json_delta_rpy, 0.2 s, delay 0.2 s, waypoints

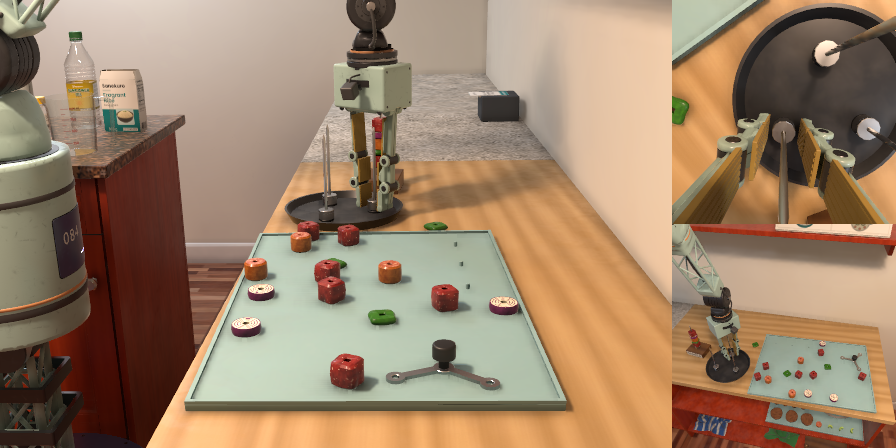R 719 5 918, 0 0 -100, -77 64 0, 37. Base. Camera 744 -1412 1308, -7 95 -30, 100 6 -3

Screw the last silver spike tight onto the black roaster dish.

{"arm": {"position": {"x": 0.8, "y": -0.2, "z": -0.5}, "rotation": {"roll": 0.0, "pitch": 0.0, "yaw": 38.2}}, "base": {"forward": -0.7, "left": 0.0, "turn_left": 0.0}}
